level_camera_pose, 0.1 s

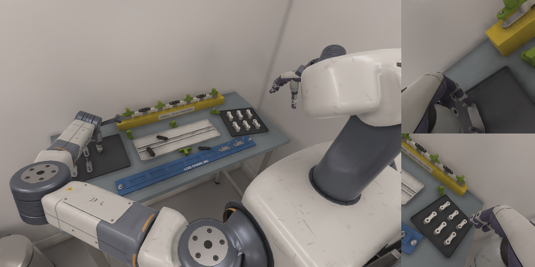R 360 457 747, 0 100 0, -49 0 87, 96, tips 15 -12 123, 21 106 124, 4 106 125, -13 107 122, -28 104 102. L -368 684 654, 0 100 -1, 51 -1 -86, 25, tips 15 -19 124, 15 -74 126, 6 -43 68, -10 -41 60, -22 -40 55. Base. Camera 712, 5 67 74, 100 -8 0
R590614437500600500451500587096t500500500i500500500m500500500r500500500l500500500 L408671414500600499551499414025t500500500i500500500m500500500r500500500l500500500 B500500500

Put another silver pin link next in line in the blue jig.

L410667414501600500550500413010t500495500i501506499
